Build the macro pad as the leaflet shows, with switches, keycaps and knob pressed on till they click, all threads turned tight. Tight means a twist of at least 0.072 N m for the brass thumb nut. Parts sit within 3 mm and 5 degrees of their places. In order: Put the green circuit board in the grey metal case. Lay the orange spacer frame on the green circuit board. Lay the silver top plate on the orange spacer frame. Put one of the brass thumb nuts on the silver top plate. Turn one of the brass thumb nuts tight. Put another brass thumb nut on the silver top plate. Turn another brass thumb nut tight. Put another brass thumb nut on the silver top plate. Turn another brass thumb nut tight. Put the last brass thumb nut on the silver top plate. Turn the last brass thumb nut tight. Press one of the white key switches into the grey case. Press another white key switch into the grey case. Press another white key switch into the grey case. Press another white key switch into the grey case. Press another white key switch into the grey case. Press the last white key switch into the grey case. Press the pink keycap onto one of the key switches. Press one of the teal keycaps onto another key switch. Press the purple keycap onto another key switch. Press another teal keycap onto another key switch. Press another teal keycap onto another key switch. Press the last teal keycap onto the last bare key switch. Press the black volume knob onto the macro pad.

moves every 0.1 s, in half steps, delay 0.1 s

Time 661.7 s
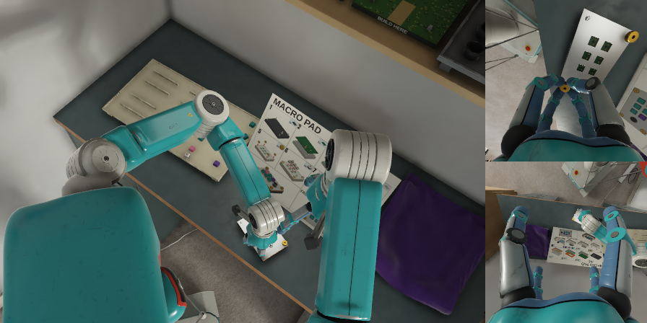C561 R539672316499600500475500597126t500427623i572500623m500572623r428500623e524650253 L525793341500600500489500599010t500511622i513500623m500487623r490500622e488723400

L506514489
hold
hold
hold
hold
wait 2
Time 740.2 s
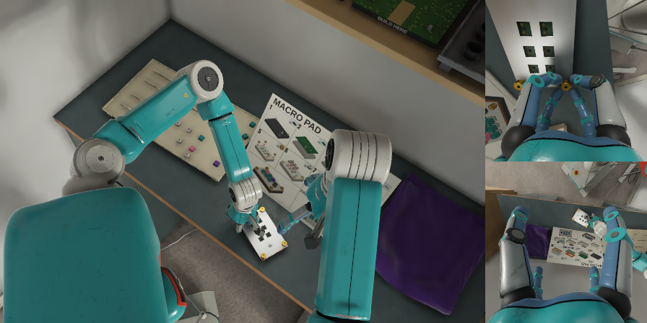C561 R539672316499600500475500597126t500427623i572500623m500572623r428500623e524650253 L510801366500600500487500401021t500517623i517500623m500483623r483500624e480704415

L501496498501378498500
L498498499500380500500
L498498499500378500500e486522504
L498498499501378498500
L498496499503378499500
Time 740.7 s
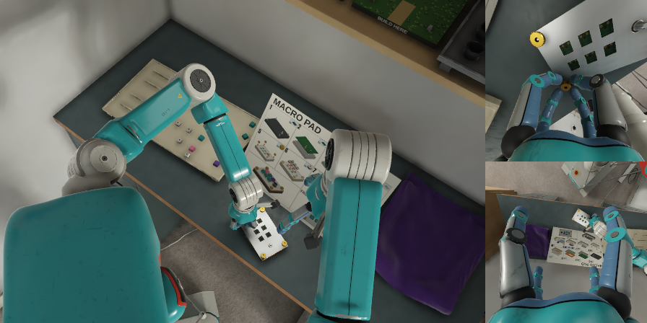C561 R539672316499600500475500597126t500427623i572500623m500572623r428500623e524650253 L511801365500600500583500445021t500517623i517500623m500483623r483500624e475710417

L498498499500378500500
L500498500501378498500e484522503
L498498499501378498500
L499496497501378498500
L499498497500380500500
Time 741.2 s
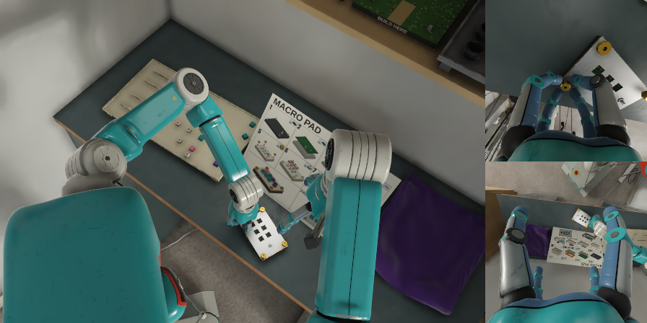C561 R539672316499600500475500597126t500427623i572500623m500572623r428500623e524650253 L511801366500600500586500551021t500517623i517500623m500483623r483500624e471716418

L500498500500380500500e485524500
L500498500501378498500
L498498499501386498500
L498498499500428500500
hold
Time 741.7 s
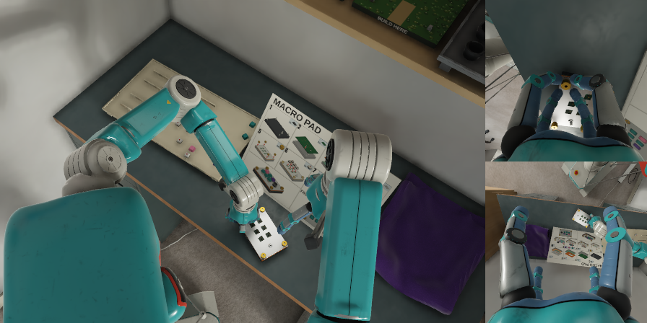C561 R539672316499600500475500597126t500427623i572500623m500572623r428500623e524650253 L511801365500600499494501600021t500517623i517500623m500483623r483500624e466724418

L499496497500496500500
hold
L498498499
hold
hold
hold
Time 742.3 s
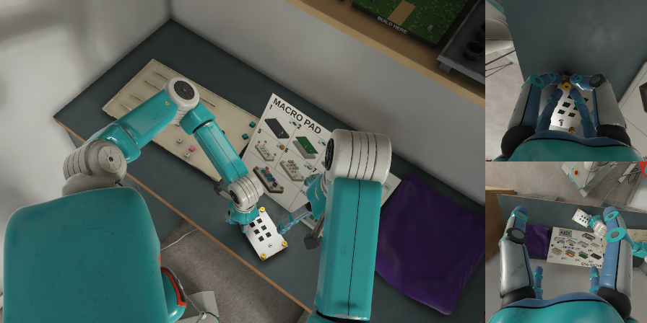C561 R539672316499600500475500597126t500427623i572500623m500572623r428500623e524650253 L511801365500600499482501598021t500517623i517500623m500483623r483500624e465725418

hold
L500498500
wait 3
Lt500496500i496500500m500504500r506500499
L498496499
Lt500495500i496500500m500504500
Lt500495500i496500500m500505500r505500500
Lt500501500i495500500r500500501
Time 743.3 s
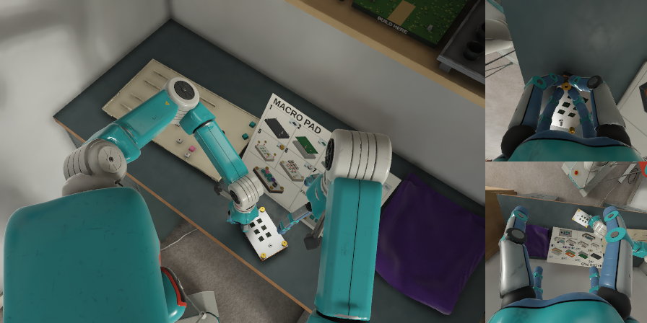C561 R539672316499600500475500597126t500427623i572500623m500572623r428500623e524650253 L511801365500600499482501598014t500514623i514500623m500486623r487500623e465725418

Li501500500m500505500
Lt500493496i492500496m500507496r509500495
Lt500483492i480500488m500519488r521500487
Lt500480489i475500483m500523482r525500482
Lm500523483r524500483
Li475500483m500523483r524500483
Lt500481488r525500483
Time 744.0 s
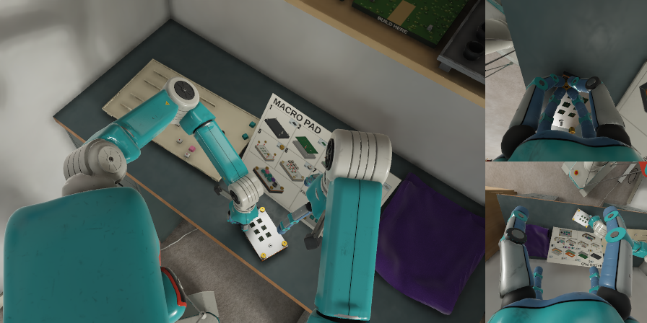C561 R539672316499600500475500597126t500427623i572500623m500572623r428500623e524650253 L511801365500600499482501598008t500512623i512500622m500491622r490500622e465725418

L499496502500520500500t500480488i475500483
L499498502500558500500t500480487i474500482m500524483r526500482e512482502
L499500502500586500500i474500481m500525482
L499500502500594500500t500477485i471500478m500527479r529500479
L499500502500594500500t500476483i469500476m500529477r530500476
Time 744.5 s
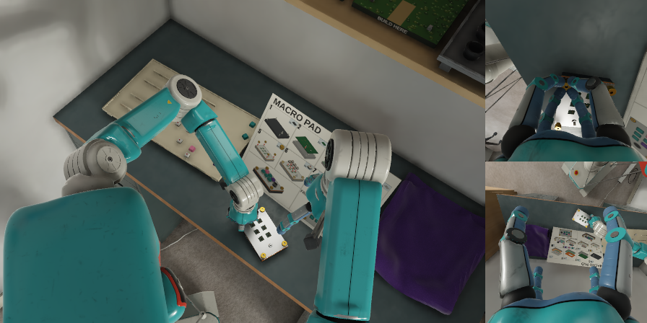C561 R539672316499600500475500597126t500427623i572500623m500572623r428500623e524650253 L511802365500600500518500598008t500512623i512500622m500491622r490500622e467722418

L499502502500596500500
L499502502500574500500e513482498
L499502502500538500500
hold
hold
